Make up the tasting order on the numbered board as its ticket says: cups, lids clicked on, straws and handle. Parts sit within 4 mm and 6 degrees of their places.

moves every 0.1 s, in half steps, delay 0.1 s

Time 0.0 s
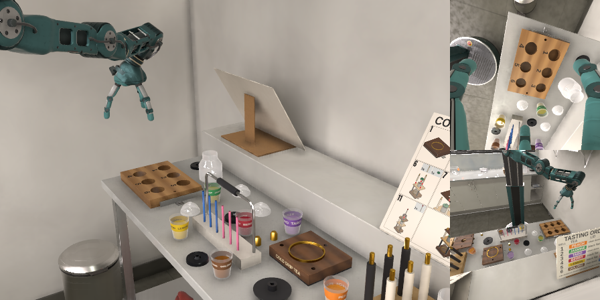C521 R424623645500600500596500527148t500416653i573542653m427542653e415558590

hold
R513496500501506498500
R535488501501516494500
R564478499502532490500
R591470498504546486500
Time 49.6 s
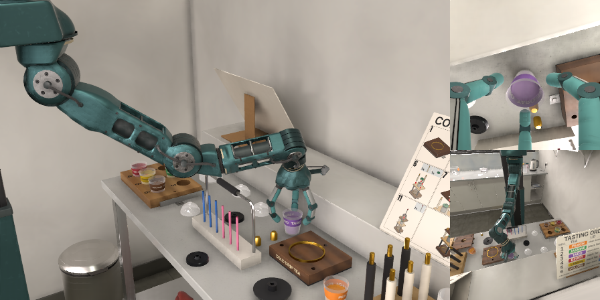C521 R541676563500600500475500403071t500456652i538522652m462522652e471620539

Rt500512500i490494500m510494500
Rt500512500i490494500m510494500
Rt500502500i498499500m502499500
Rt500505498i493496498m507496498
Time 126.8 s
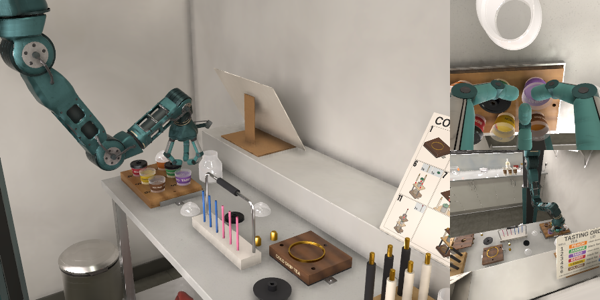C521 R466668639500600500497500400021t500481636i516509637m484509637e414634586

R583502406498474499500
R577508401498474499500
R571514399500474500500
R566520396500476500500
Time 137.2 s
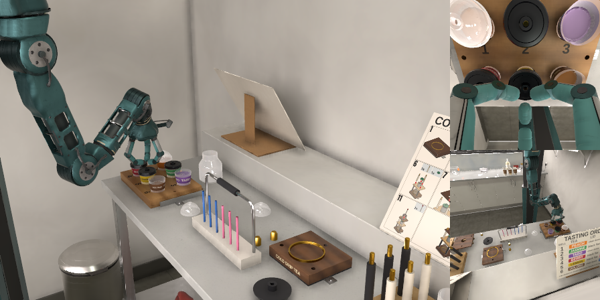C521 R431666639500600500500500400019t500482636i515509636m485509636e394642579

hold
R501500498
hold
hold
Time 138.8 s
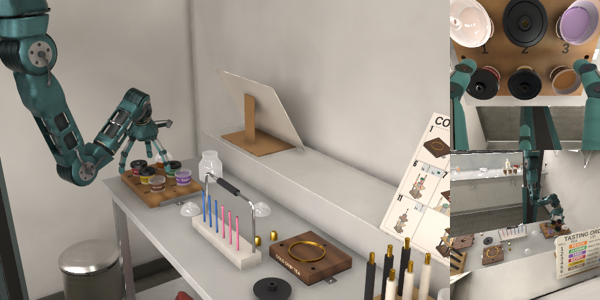C521 R432666639500600500500500400148t500416653i573542653m427542652e394642578

R543494478500506500500t500513500i491495500m510494500
R569494466500512500500t500511500i490494500m510494500
R589496455500516500500t500507500i491495500m510494500
R603496449500520500500t500505500i491495500m510494500
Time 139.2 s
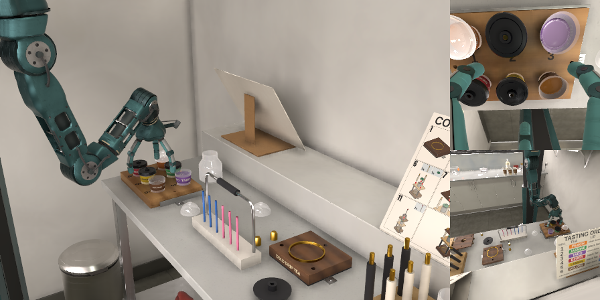C521 R440665634500600500495500400130t500428653i564537653m436537653e398641578

R609498445500522500500t500504500i491495500m510494500
R609502445500524500500t500505500i491495500m510494500
R609506445499526497500t500506500i491495500m510494500
R609510445499526497500t500508500i490494500m510494500
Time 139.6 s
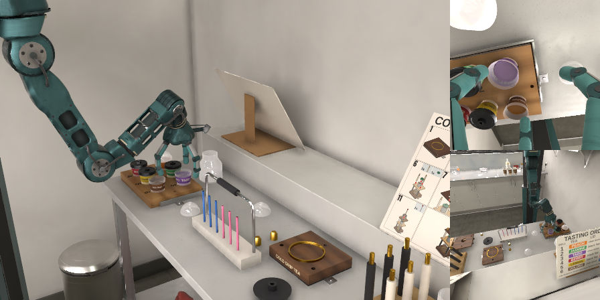C521 R463665623499600501479500402110t500434653i554531653m448530653e409638578

R609512445499528497500t500508500i490494500m510494500
R609514445499528497500t500508500i490494500m509495500
R607518446498526499500t500508500i496498500m504497500
R607520446500524500500t500508500i496497500m503498500
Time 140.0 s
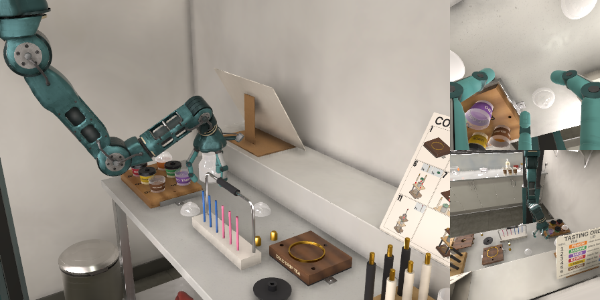C521 R487667610499600500459500409086t500443653i543525653m459524653e422633575

R607522446501522498500t500509500i497498500
R600524450500520496500t500503499i494497499m506497499
R591524456499516497500t500514497i480488494m519489494
R568518468499512497500t500504500i499500500m499500500
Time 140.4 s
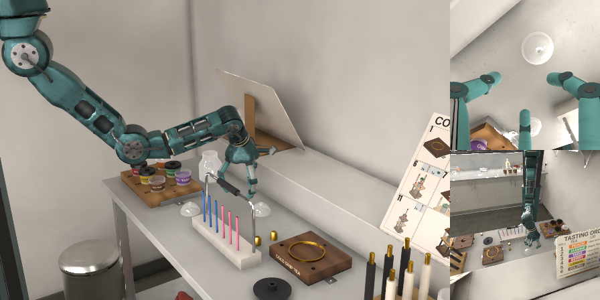C521 R510672598499600500444500417073t500453653i538522653m463522653e437623572

R545510479m495503501
R522506490499502497500
hold
hold
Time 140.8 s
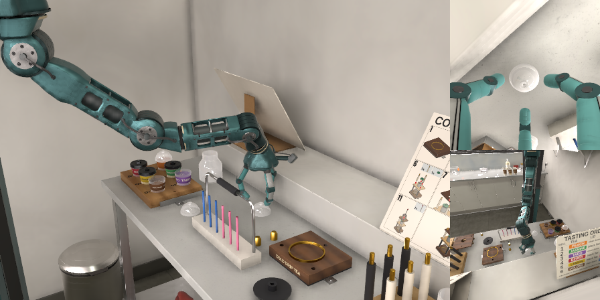C521 R521675593499600500439500420068t500457653i536521653m464521652e445614571

hold
hold
hold
R501500503
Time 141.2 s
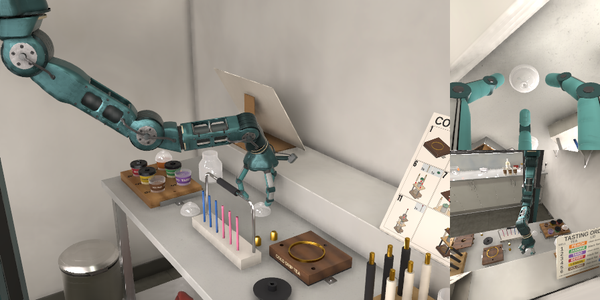C521 R521675593500600500439500421070t500457653i537521653m463522652e445614571

hold
hold
hold
R500524500
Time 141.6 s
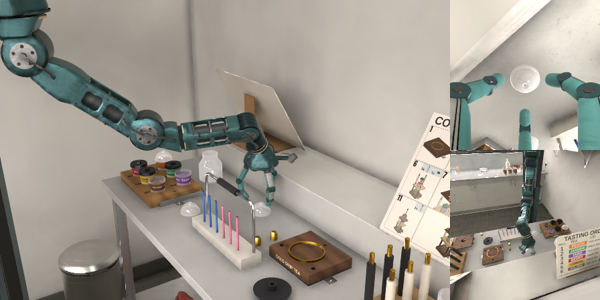C521 R521675593500600500439500420070t500457653i537521653m463522652e445614571

R502548501
R501552503
R501542503
R500524500
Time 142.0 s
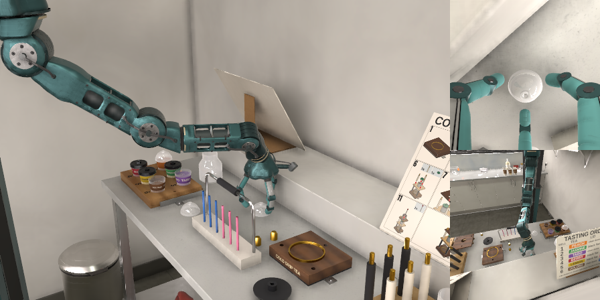C521 R521683594499600500439499420070t500457653i537521653m463522652e447612571

hold
hold
R498506499
Rt500503500i498499500m502499500
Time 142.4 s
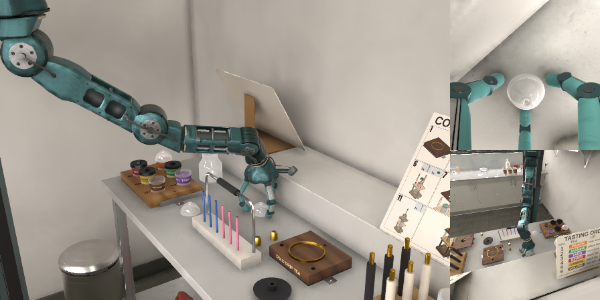C521 R522685594500600500439500420070t500457653i537521652m463522652e448610571

Rt500509500i493496500m507496500
Rt500512500i490494500m510494500
Rt500506500m510494500
Rt500506500i496498500m504498500
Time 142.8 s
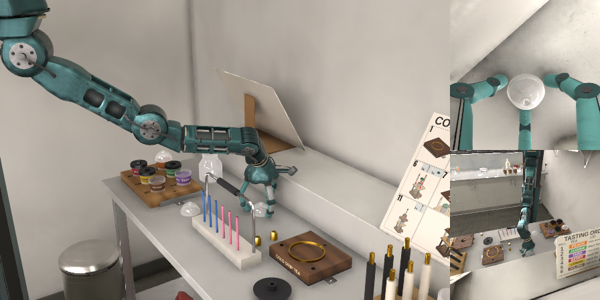C521 R522685594500600500439500420059t500464653i533519652m467519652e448610571

Rt500503499i497498499m503498499
R497506501t500506498i494497498m505497498
R492496503t500505498
R481484507502502501500
